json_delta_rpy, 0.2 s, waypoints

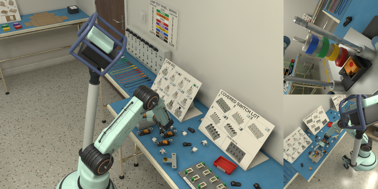R 241 530 110, -41 88 -25, 10 -24 -97, 142, tips 0 -82 147, 71 41 147, -71 41 147. Base. Camera 88 -1042 1284, 7 83 -55, 100 -9 -1

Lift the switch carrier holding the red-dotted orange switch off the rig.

{"arm": {"position": {"x": -0.9, "y": 2.7, "z": -0.8}, "rotation": {"roll": -0.4, "pitch": 0.0, "yaw": 0.1}, "grip": 0.88, "thumb": {"thumb_x": 0.0, "thumb_y": 12.0, "thumb_z": 0.1}, "index": {"index_x": -11.0, "index_y": -6.3, "index_z": 0.1}, "middle": {"middle_x": 9.9, "middle_y": -5.9, "middle_z": 0.0}}, "base": {"forward": 0.0, "left": 0.1, "turn_left": 0.0}}
